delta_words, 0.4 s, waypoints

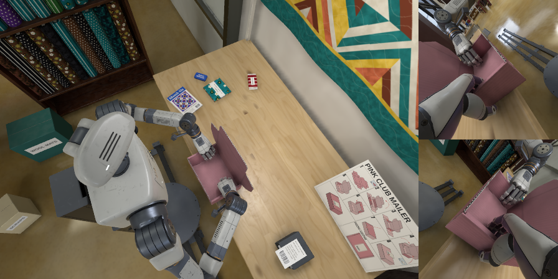R 59 1202 240, 16 98 7, -48 2 88, 45, tips 15 17 124, 21 77 125, 4 77 125, -13 78 121, -28 79 110. L -51 1198 445, 20 98 1, -49 8 87, 36, tips 18 -30 125, 22 -81 126, 1 -81 129, -16 -79 124, -30 -76 111. Base. Camera 2021, -2 92 40, 100 2 0

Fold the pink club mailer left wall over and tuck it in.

R down 11 tipnear 1 tipright 1 close 15t500510499i500498500m500499500r500500500l500500500 L right 1 down 2 away 2 tipaway 0 close 24t500485498i501509502m502512502r499510501l502508499 B500500500
